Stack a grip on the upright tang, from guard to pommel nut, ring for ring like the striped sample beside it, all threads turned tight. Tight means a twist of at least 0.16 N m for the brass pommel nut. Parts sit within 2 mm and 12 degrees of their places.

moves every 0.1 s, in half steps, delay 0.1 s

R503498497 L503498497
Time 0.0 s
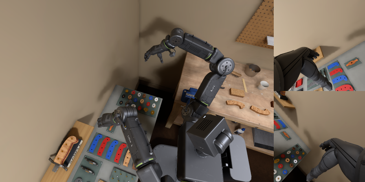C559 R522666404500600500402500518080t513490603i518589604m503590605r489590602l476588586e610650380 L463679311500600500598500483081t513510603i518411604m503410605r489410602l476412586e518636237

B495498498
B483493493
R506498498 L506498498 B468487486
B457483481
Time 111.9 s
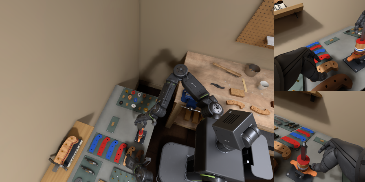C559 R500751332486590459405499532024t512514604i512565605m505536562r491533554l481534548e569693402 L490756280510592539593505464024t513486604i513436606m506464562r492466555l482467550e523691186

R431524631501498502500
R426528629
R423532625l501500501e498502499
R420536624503500503500e481502491
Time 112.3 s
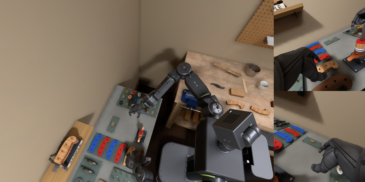C559 R489754351486590459405499530026t512512604i512566605m505536562r491533555l481534548e576694406 L490756281510592539593505464024t513486604i513436606m506464562r492466555l482467550e523691186

R420538622503498503500e466500483
R420538622l500499501
R419540620
R420540618503500503500
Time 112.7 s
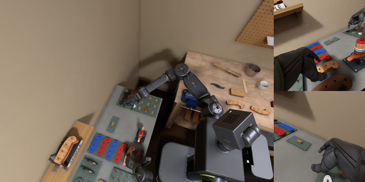C559 R477761370487590459404499529026t512512604i512566605m505536562r492533555l482533550e573694404 L490756281510592539593505464024t513486604i513436606m506464562r492466555l482467550e523691186

R433538604
R448534584501500504500
R468524553
R485512527
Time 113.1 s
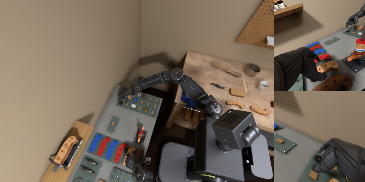C559 R466766386486591460404497529026t512512604i512566605m505536562r492533555l482533550e566702401 L489756281510592539593505464024t513486604i513436606m506464562r492466555l482467550e523691186

hold
R500500500
hold
hold
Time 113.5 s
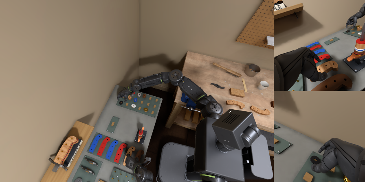C559 R465768388485591460404497529026t512512604i512566605m505536562r492533555l482533550e565705400 L490756281510592539593505464024t513486604i513436606m506464562r492466555l482467550e523691186

R494512495
R488524495
R486536496500498500500
R489540499
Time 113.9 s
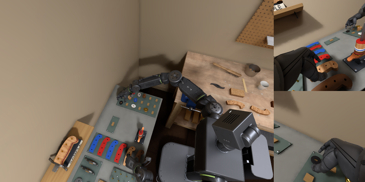C559 R464770388485591460404497529026t512512604i512566605m505536562r492533555l482533550e564706399 L490756281510592539593505464024t513486604i513436606m506464562r492466555l482467550e523691186

R496534499
R500524500t500503500i500497500
R501514498t500505500i500495500
R501504496
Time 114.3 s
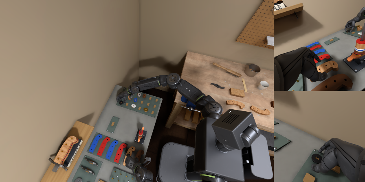C559 R462775388486590460404497528025t512513604i512565605m505536562r492533555l482533550e562711397 L489756281510592539593505464024t513486604i513436606m506464562r492466555l482467550e523691186

Rt500504500i500496500
Rt500504500i500496500
Ri500496500
Rt500504500i500496500
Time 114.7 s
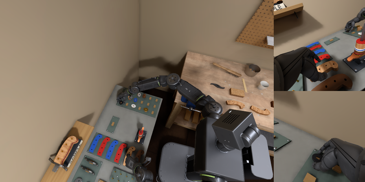C559 R462776388485590460404497528017t512518604i512560605m505536562r492533555l482533550e562711397 L490756281510592539593505464024t513486604i513436606m506464562r492466555l482467550e523691186

Rt500504500i500496500
Rt501500500i500499500
Rt501505499i501494499m500500499
Rt501511497i502489497m500500497r500500498l501500498
Rt501515496i502486496
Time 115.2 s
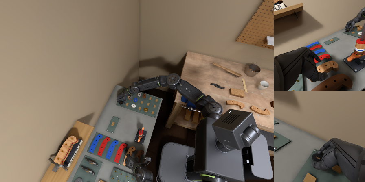C559 R462776388485591460404497528014t513520604i513558605m505536562r492533555l482533550e562711397 L490756281510592539593505464024t513486604i513436606m506464562r492466555l482467550e523691186

Rm500500497r500500497
Ri502486496m500500497l501500498
R503498497r500500498
Rm500500497r500500498l500500498
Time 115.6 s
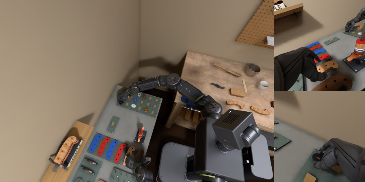C559 R462776388485591460404497528013t513521604i513557605m505536558r492533552l483533547e562711397 L490756281510592539593505464024t513486604i513436606m506464562r492466555l482467550e523691186

Ri501486496r500500498l500500498
hold
Rm500500498r500500498l500500498
hold
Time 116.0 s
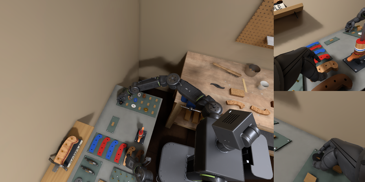C559 R462776387485591460404497528013t513521604i513557605m505536555r492533550l482533545e562711397 L490756281510592539593505464024t513486604i513436606m506464562r492466555l482467550e523691186

hold
R510476484m500501499r500501499l500501499
R520454469e510444514
R535428443e519412521 Le499502502
R550416422500502500500e528404523
